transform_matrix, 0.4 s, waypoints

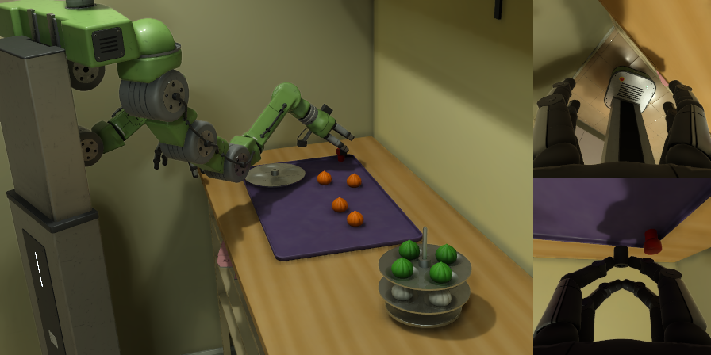R 763 -74 933, 72 -19 -67, 26 97 0, 15, tips 19 -16 146, 18 15 146, -18 6 143, -18 -6 143. L 344 194 901, 0 0 -100, 31 -95 0, 126, tips 18 74 147, 18 -74 147, -18 -74 147, -18 74 147. Base. Camera -632 -1531 1663, 55 74 -38, 78 -62 -6
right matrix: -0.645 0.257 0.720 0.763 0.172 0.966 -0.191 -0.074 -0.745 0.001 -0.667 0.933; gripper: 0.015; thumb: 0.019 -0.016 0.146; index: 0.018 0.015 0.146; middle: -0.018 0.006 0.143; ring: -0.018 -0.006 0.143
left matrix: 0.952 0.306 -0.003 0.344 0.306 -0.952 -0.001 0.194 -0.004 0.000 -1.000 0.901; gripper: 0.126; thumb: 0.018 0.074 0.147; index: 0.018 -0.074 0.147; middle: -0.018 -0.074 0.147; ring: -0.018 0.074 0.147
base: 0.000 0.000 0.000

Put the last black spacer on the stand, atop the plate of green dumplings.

right matrix: -0.609 0.418 0.674 0.684 0.281 0.908 -0.310 -0.202 -0.741 0.001 -0.671 0.991; gripper: 0.000; thumb: 0.019 -0.006 0.142; index: 0.018 0.000 0.140; middle: -0.018 0.001 0.140; ring: -0.018 -0.001 0.140
left matrix: 0.952 0.306 -0.003 0.344 0.306 -0.952 0.000 0.194 -0.003 -0.001 -1.000 0.901
